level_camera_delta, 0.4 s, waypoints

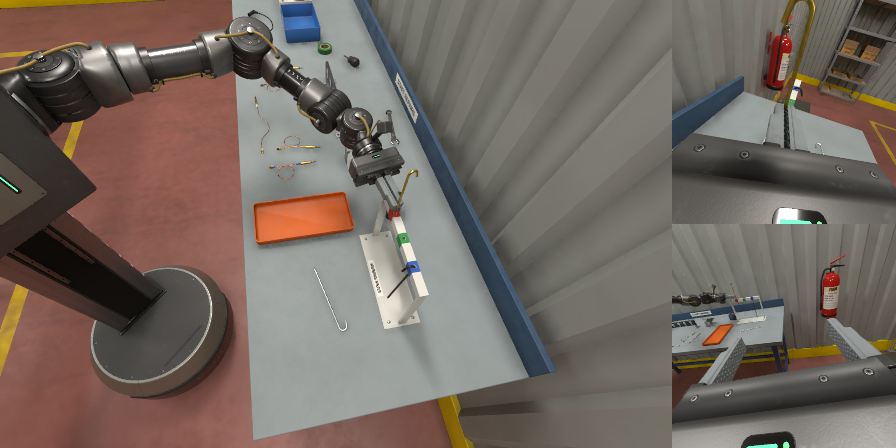R -571 418 -193, 97 9 23, 23 -8 -97, 110. L 145 543 397, 39 14 -91, -92 0 -39, 3. Camera 766, 3 85 53, 100 -4 0

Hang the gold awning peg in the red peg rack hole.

R499500500 L500500500501500500515
